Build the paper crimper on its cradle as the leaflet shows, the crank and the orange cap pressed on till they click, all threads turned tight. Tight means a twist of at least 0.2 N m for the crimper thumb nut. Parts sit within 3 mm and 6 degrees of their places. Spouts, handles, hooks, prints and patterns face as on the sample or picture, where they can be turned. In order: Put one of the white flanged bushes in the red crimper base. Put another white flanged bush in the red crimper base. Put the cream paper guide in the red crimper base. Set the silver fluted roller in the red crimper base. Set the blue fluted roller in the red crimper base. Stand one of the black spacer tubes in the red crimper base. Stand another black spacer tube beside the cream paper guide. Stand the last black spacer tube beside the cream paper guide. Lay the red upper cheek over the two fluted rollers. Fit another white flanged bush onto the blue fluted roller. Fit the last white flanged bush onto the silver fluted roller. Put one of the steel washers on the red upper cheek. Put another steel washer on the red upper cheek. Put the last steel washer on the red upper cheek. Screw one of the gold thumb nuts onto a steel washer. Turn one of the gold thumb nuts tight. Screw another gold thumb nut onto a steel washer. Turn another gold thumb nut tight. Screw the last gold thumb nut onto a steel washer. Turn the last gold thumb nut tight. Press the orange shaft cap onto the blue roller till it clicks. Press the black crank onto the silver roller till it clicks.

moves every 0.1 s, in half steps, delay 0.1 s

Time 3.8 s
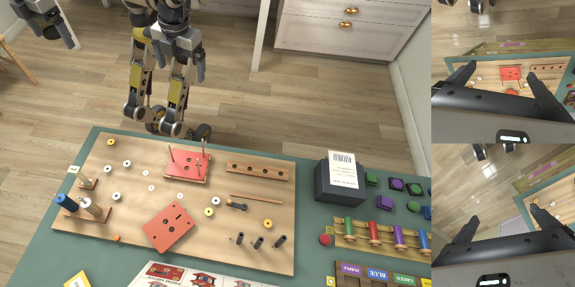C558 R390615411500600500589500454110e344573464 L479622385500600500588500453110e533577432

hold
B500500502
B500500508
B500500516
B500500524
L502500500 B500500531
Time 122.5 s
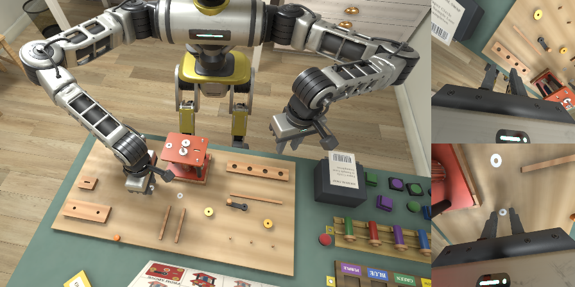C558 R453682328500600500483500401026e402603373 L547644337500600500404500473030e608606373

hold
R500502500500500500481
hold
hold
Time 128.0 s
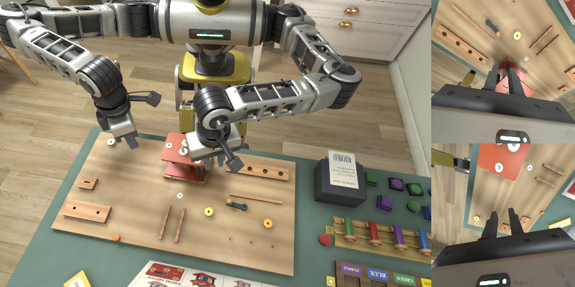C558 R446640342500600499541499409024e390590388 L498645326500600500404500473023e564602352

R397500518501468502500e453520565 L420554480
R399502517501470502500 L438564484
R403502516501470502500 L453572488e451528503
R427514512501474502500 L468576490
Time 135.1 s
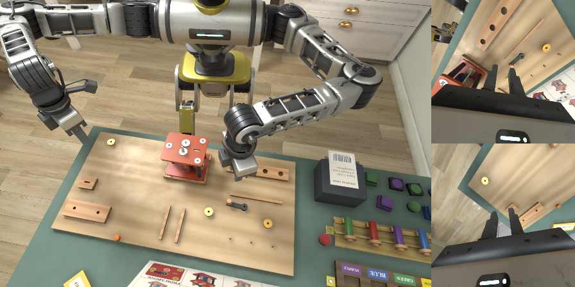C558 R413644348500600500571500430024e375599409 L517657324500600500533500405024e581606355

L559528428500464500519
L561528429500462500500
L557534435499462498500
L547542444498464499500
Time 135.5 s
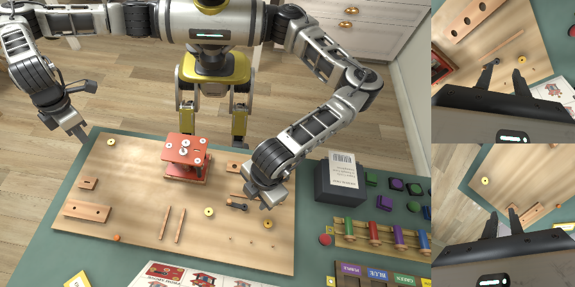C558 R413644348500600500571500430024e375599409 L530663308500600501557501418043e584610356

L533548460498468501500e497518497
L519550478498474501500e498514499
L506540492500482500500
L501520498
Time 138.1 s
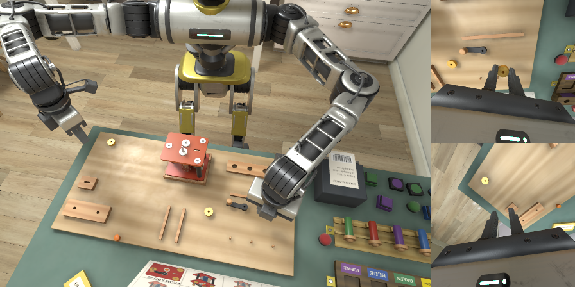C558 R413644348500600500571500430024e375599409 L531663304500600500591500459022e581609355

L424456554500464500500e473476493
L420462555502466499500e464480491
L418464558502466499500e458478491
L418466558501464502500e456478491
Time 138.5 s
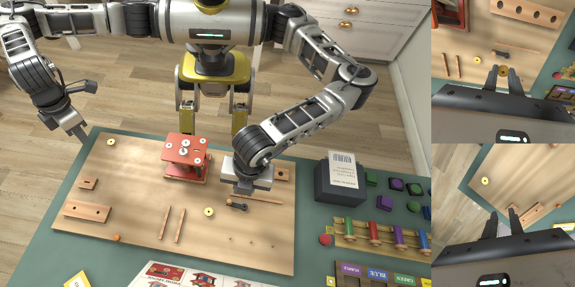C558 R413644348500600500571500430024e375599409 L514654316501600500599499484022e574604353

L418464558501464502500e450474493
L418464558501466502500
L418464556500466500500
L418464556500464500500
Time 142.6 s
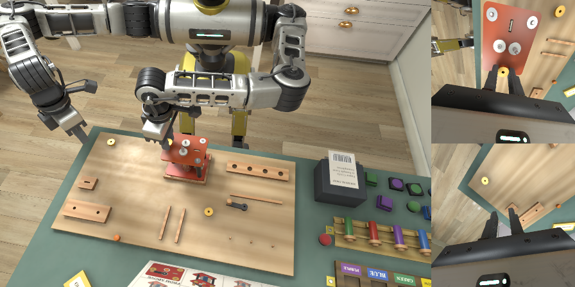C558 R413644348500600500571500430024e376599409 L469652347500600500464500407022e541604352

L500502500500606500500
L500502500500608500500
L500502500500608500500e500502500
L500502500500606500500
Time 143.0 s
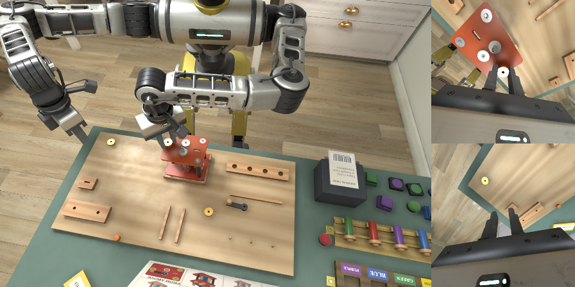C558 R413644348500600500571500430024e376599409 L469652347500600500408500460022e541606352

L500502500500606500500
L500502500500606500500
L500502500501608502500e502500499
L500502500501608502500
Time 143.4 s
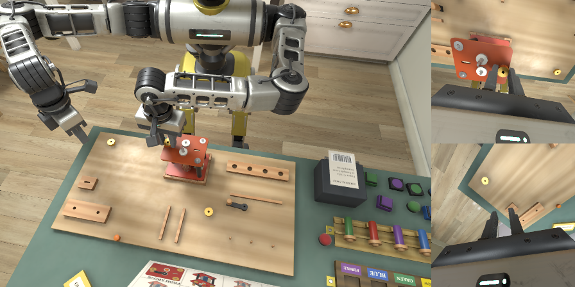C558 R413644348500600500571500430024e376600409 L469652347500600500407500536022e540607352

L500502500498606501500
L500502500498606501500
L500502500500600500500
L500502500500564500500
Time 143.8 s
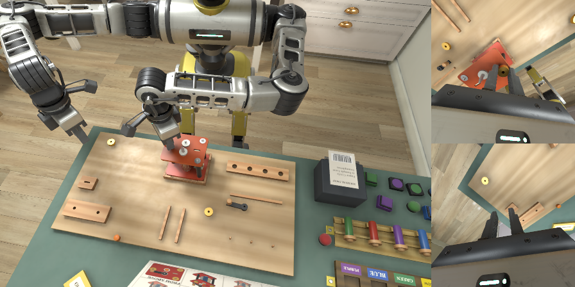C558 R413644348500600500571500430024e376600409 L469652347500600500459500591022e540607352

L500502500500524500500
hold
hold
L500502500500500500510
L500502500500500500509
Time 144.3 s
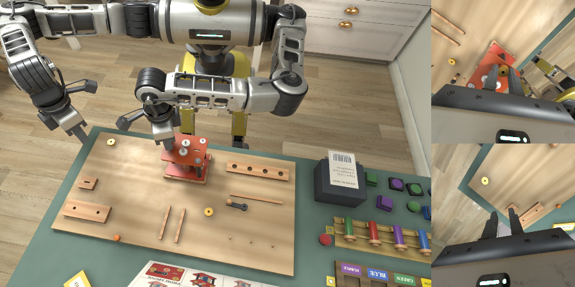C558 R413644348500600500571500430024e376600409 L469652347500600500477500597022e540608352

hold
hold
L500500500500492500500
L500500500500456500500e500496500
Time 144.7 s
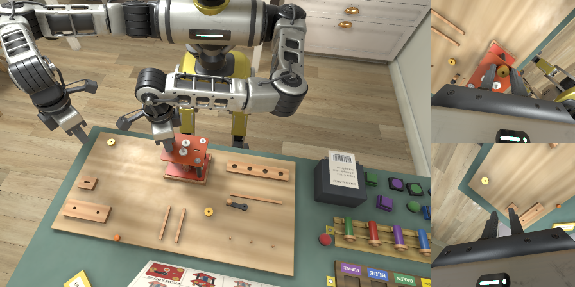C558 R413644348500600500571500430024e376600409 L469652347500600500477500597031e540608352

L500500500500416500500
L500498500500398500500e500494500
L500500500500396500500
L500500500500394500500e504492501
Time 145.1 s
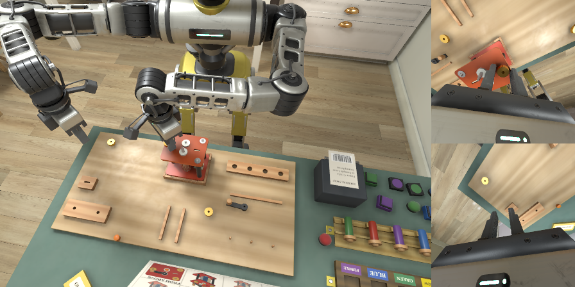C558 R413644348500600500571500430024e375599409 L469652347500600500433500574031e540607352

L500502500500394500500
L500500500500394500500
L500498500500394500500
L500500500500394500500e498492501
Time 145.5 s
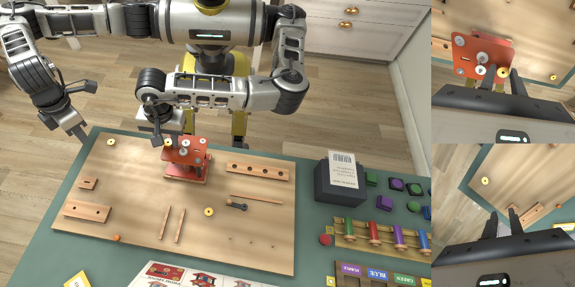C558 R413644348500600500571500430024e376600409 L469652347500600500400500506031e541606352

L500500500500394500500
L500500500500394500500
L500500500502394499500e498496501
L500500500502394499500
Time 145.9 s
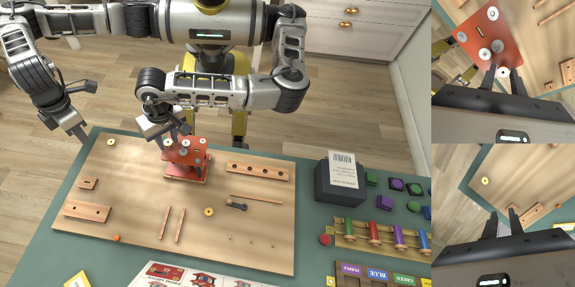C558 R413644348500600500571500430024e376599409 L469652347500600500432500427031e541605352

L500500500500394500500
L500500500500394500500e504492501
L500500500500394500500
L500500500500394500500
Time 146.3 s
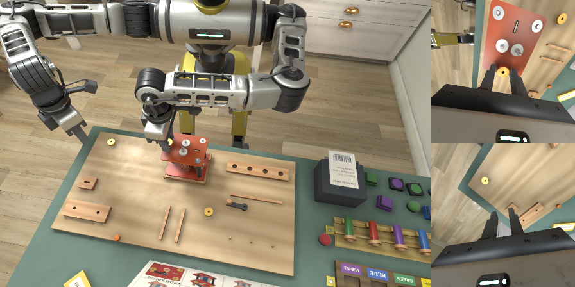C558 R413644348500600500571500430024e376599409 L469652347500600500493500400031e541604352

L500500500500394500500e502490501
L500500500500394500500
L500500500500394500500
L500500500500394500500
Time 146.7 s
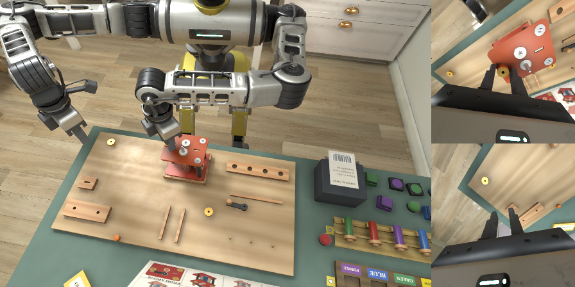C558 R413644348500600500571500430024e376600409 L469652347500600500565500424031e541602353

L500500500502394499500e501488502
L500500500502394499500
L500500500500394500500
L500500500500394500500
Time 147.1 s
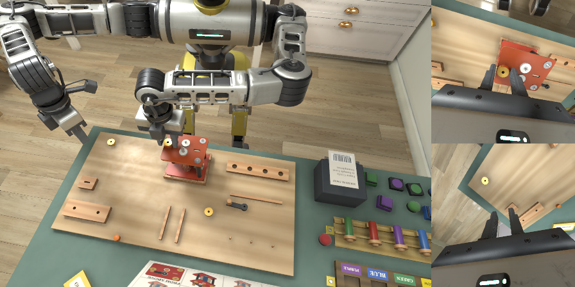C558 R413644348500600500571500430024e376599409 L469652347500600501600500502031e541600353

L500498500500394500500e501488502
L500500500500394500500
L500500500500402500500
L500500500500438500500
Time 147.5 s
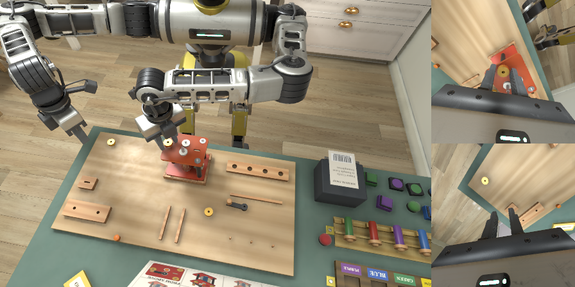C558 R413644348500600500571500430024e375599409 L469652347500600500576500564031e541598353

L500500500500476500500
L500500500
L500500500500500500480
hold
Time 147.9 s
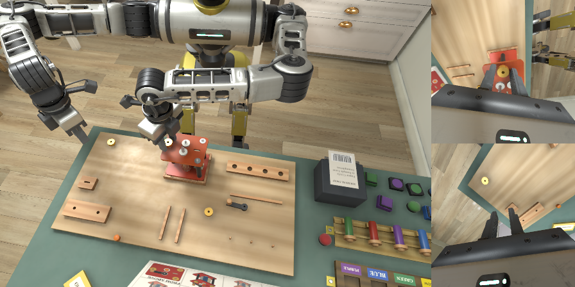C558 R413644348500600500571500430024e376599409 L469652347500600500555500583031e541598353

hold
hold
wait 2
L500500500500544500500e498498501
L500500500500588500500
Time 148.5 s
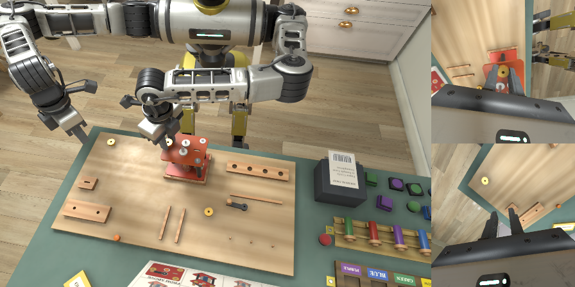C558 R413644348500600500571500430024e376599409 L469652347500600500556500583022e541598353

L500500500500606500500
L500500500500606500500
L500500500500606500500e498508499
L500500500500606500500
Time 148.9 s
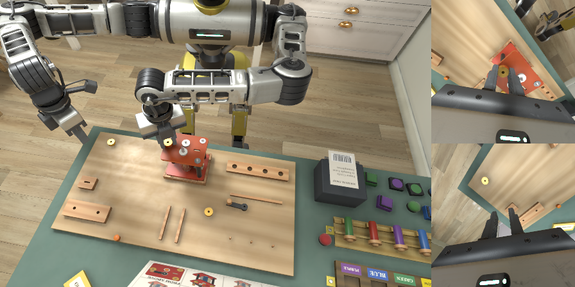C558 R413644348500600500571500430024e376599409 L469652347500600500598500518022e541600353

L500500500500606500500
L500500500501606502500e504504499
L500500500501606502500
L500500500500608500500
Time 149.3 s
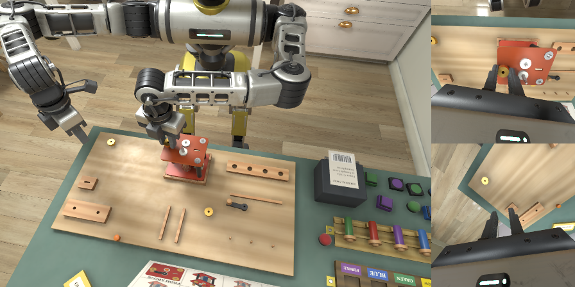C558 R413644348500600500571500430024e376599409 L469652347500600500588500452022e541601353

L500500500500608500500
L500500500501606502500
L500500500500606500500e502504499
L500500500500606500500
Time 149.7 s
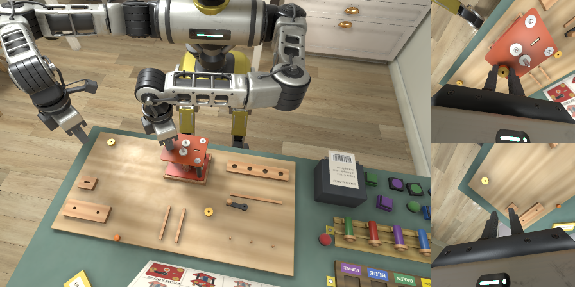C558 R413644348500600500571500430024e376599409 L469652347500600500519500402022e541604352

L500500500500606500500
L500500500500606500500
L500500500501606502500e502502499
L500500500501606502500
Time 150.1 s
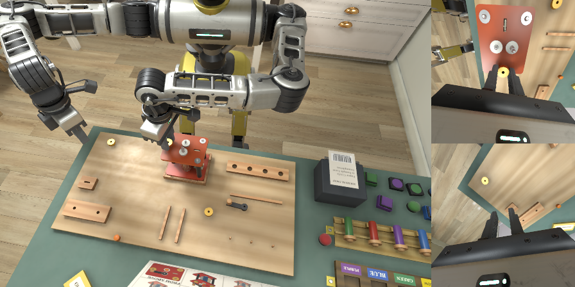C558 R413644348500600500571500430024e376599409 L469652347500600500444500417022e541605352

L500500500500608500500
L500500500498608501500
L500500500501606502500e502502499
L500500500500606500500
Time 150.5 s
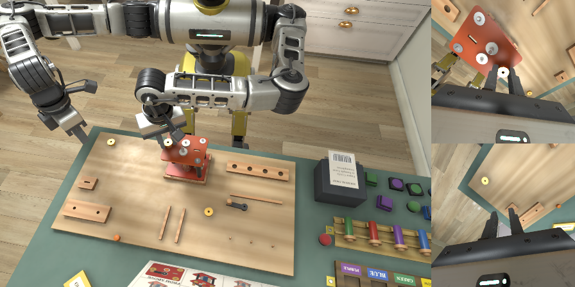C558 R413644348500600500571500430024e376599409 L469652347500600500404500471022e541606352

L500500500500606500500
L500500500501606502500
L500500500501606502500e502500499
L500500500501608502500
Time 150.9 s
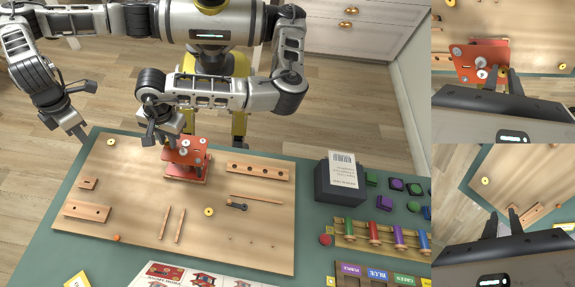C558 R413644348500600500571500430024e376600409 L469652347500600500412500547022e540607352

L500500500501608502500
L500500500501600502500
L500500500500562500500
L500500500500522500500
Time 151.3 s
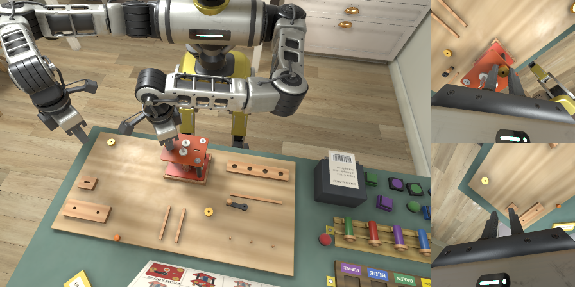C558 R413644348500600500571500430024e376600409 L469652347500600500469500595022e540608352

L500500500500504500500
hold
hold
L500500500500500500510
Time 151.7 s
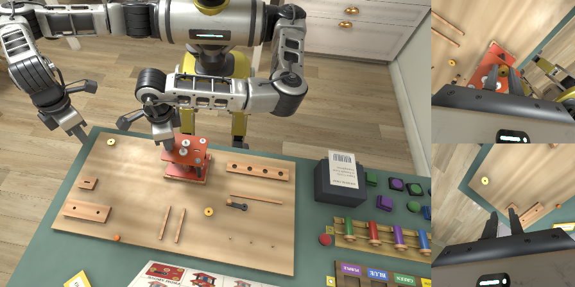C558 R413644348500600500571500430024e376600409 L469652347500600500479500598022e540608352

L500500500500500500509
hold
hold
L500500500500492500500
